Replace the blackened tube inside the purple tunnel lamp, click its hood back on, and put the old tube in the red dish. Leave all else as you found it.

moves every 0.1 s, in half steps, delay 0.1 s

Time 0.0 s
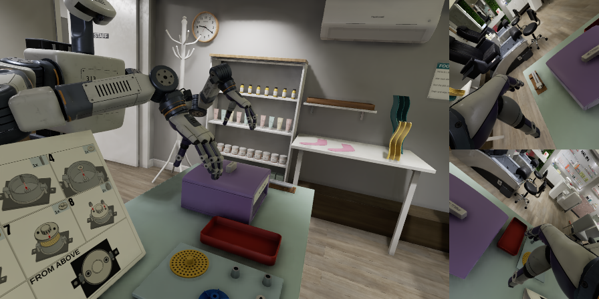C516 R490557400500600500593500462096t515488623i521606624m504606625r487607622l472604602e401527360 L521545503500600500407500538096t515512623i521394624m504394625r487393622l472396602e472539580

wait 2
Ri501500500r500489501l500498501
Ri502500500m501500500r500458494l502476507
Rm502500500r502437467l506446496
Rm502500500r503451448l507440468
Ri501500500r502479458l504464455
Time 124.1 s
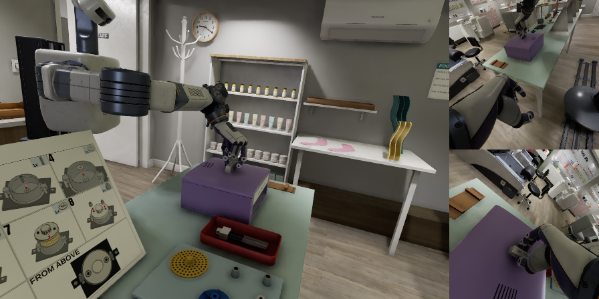C516 R515567443497600494590500457016t515529625i525559626m507560625r490543556l478542551e451513385 L490561570463591481455500589023t515480624i515427625m507457574r490460566l479461560e424543617

Rt500485499i500517499m500516500r500498504l501498503
Rt500488500i500516500r500499504l500499503
Rt500493500r500498507l501498505
Rl500499503
Ri499501500r500500503
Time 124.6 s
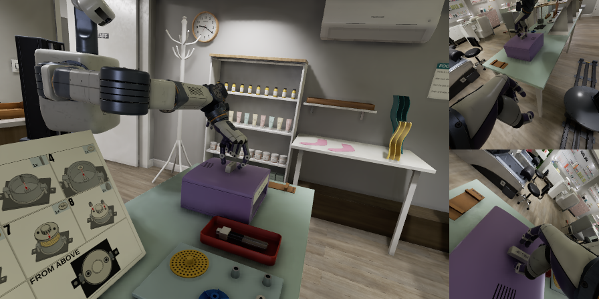C516 R515567443497600494590500457045t515516624i524576625m507576625r490541562l478540555e451513385 L490561570463591481455500589023t515480624i515427625m507457574r490460566l479461560e424543617

R500498500r500500502l500500502
R500484500r500500502
R499462502r500500502
R493432502l501500502
R486408504r500500501
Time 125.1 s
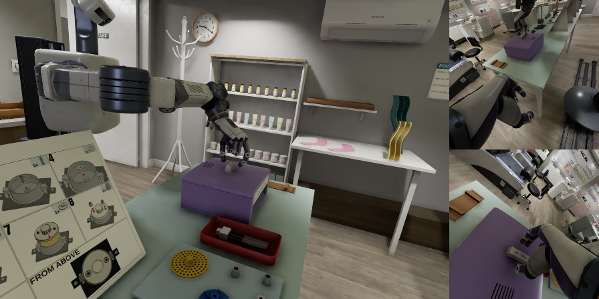C516 R515563443497600494590500457046t515516624i524577625m507577625r490540565l478540558e451511385 L490561570463591481455500589023t515480624i515427625m507457574r490460566l479461560e424543617

R471404509
R457414516
R458434514
R470458511
R485480505
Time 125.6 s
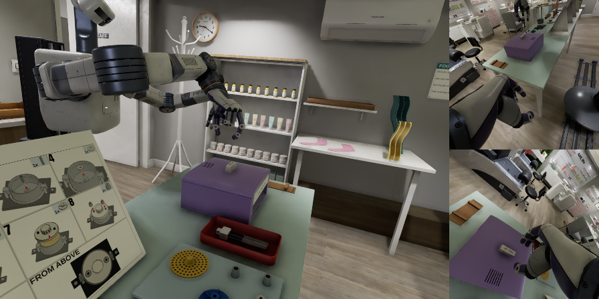C516 R507541446498600494590500457046t515516624i524577625m507577625r490540566l479540559e449501384 L490561571463591481455500589023t515480624i515427625m507457574r490460566l479461560e424543617

hold
R500500500
hold
hold
hold
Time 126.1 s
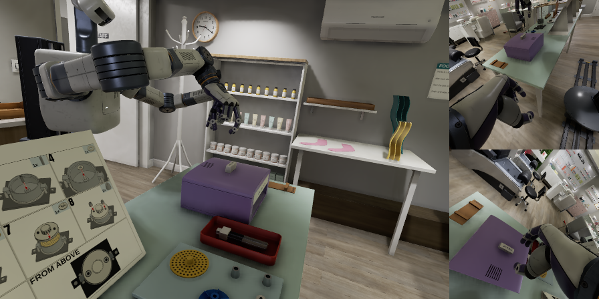C516 R506539447497600494590500457046t515516624i524577625m507577625r490540566l479540559e449501385 L490561570463591481455500589023t515480624i515427625m507457574r490460566l479461560e424543617

hold
hold
hold
hold
hold
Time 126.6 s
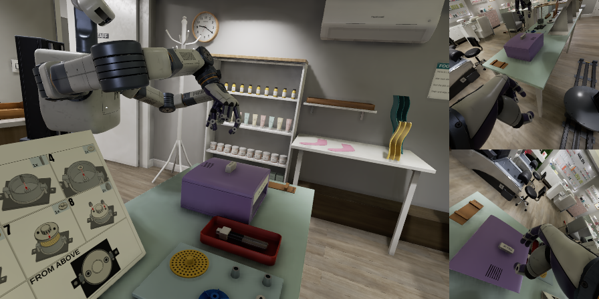C516 R506539447497600494590500457046t515516624i524577625m507577625r490540566l479540559e449501385 L490561570463591481455500589023t515480624i515427625m507457574r490460566l479461560e424543617

done
